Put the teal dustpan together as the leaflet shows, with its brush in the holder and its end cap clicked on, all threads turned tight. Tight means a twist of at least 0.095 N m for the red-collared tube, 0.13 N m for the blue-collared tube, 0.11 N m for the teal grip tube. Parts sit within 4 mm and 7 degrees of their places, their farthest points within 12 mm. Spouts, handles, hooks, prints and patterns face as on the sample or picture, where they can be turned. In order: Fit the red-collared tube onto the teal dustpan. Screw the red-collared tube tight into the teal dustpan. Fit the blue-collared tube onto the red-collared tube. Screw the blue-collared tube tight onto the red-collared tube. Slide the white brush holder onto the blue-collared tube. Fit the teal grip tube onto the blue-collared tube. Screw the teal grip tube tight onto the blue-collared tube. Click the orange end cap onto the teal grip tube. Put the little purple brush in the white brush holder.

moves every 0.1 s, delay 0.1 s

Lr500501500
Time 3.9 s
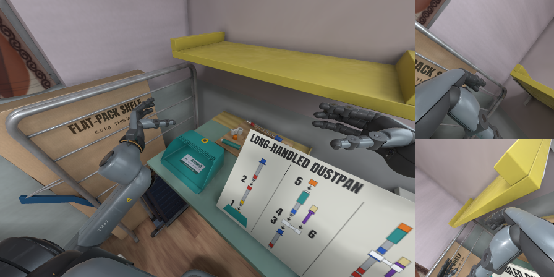C542 R561545308406508534535504594096t517487622i529606624m506607625r482607621e619577190 L460567359565511575571527435096t517513622i529394624m506393625r482393621e406614241 E517542

R498500497499498499500t500504501i500496501m500495500r500495500 L499504503500500502500t500495502i499506501m500506500r501506500
R495500493499496499500 L497509507500500505500t500489502i499511501m500512500r501512500
R493499491498495498500i500496501m500495500r500495500 L494516510500500509500i499512501m500512500r501512500
R492499490497494498500t500506501i499494500m500495500r500495500 L492522513499499513500t500489500i499512500m500512500r501512500
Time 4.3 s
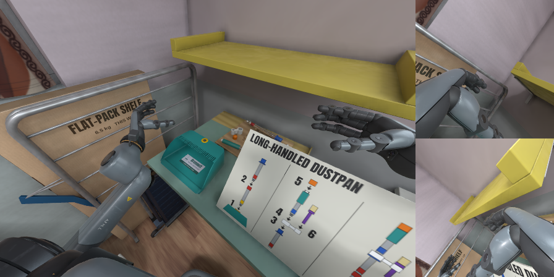C542 R559545305405510530530505595094t517491623i529602625m506602625r483602621e619577190 L458571361564516575569532435082t517503624i528405625m506404625r483404621e405614241 E517542

R492500489497493498500t500508501m500495500r500495500 L491525512498499516500t500490500i499512500m500512500r501512500e486489502
R493500490498493498500i500496500m500495500r500495500 L490525509497499516500t500490500i499511500m500512500r501512500e483486501
R493500490498494498500t500504500i500495500m500495500r500495500 L490525506496499517500t500489500i499511500m500512500r501512500
R492500489498494498500t500503500i499495500m500495500r500495500 L490524503495499517500t500490500i499511500m500512500r501511500
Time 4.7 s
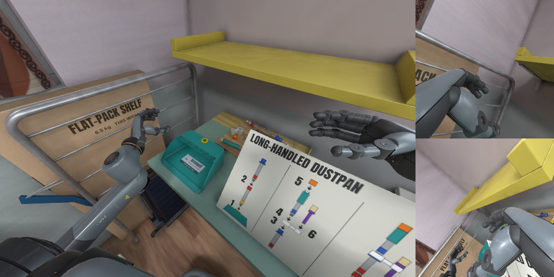C542 R556545301403514520521508597080t517499624i528595625m506596625r483595621e619577190 L454583366556534575560546434055t517491624i527419625m506419625r484419621e399608242 E517542

R492500489498494498500t500503500i500495500m500495500r500495500 L490522500495498517500t500491500i500505500m500505500r500505500
R493499490497494498500t500504500i500495500m500495500r500495500 L490521498495498516500t500496500r500504500
R493500490497494498500i500495500m500495500r500495500 L490520496494499516500t500491499i499507499m500504499e481477500
R493500491498494498500t500503500i500495500m500495500r500495500 L490520495493499517500t500499500i500502500m500503500
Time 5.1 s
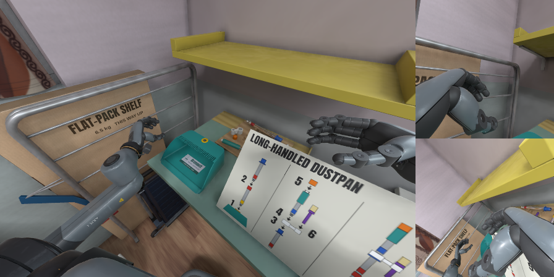C542 R553545296402517510512511599069t517503624i527588625m506589625r484589621e619576191 L449593365544552573549554432040t517482624i526426625m506425624r485426621e391600241 E517542

R495499493499495498500t500503500i500495500m500495500r500495500 L490519494493498516500t500496500i500503500m500502500
R498500497t500503500i500495500m500495500r500495500 L491518493493498516500t499500500i500498500
Rt499503500i500495500m500495500r500495500 L492517491493499516500t500499500
R500500500t499503500i500495500m500495500r500495500 L492516490493499516500e487478503
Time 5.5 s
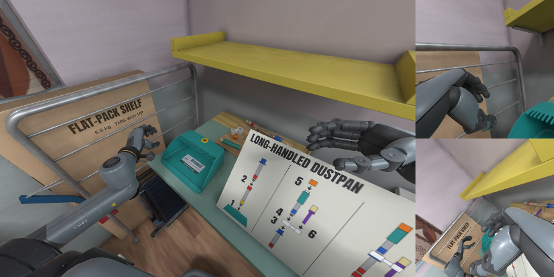C542 R551545294402519506508512599061t517506624i527583625m506584625r484583621e620576192 L445601362529567568538557428035t517479624i526428625m506427624r485427621e386593241 E517542

Rt500504500i500495500m500495500r500495500 L491515489493498516500e488478504
Ri500495500m500495500r500495500 L491514488493498516500e490479505
Rt500504500i500495500m500495500r500495500 L493512488493499514500
Rt500504500i500495500m500495500r500495500 L495510490494499511500
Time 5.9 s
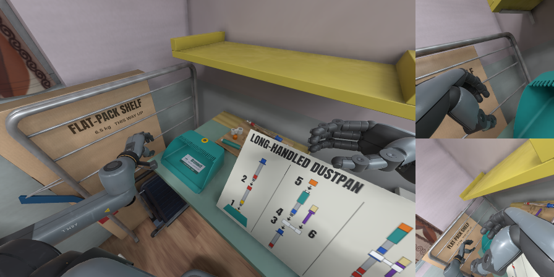C542 R551545294402519506508512599050t517510624i526576625m506577625r485576621e620576192 L440608356508579560525557422036t517479624i526427625m506427624r485427621e381582243 E517542

Rt500504500i500495500m500495500r500495500 L497506493496499507500
Rt500505500i500495500m500495500r500495500
Rt500505500i500495500m500495500r500495500
Rt500506500i500495500m500495500r500495500
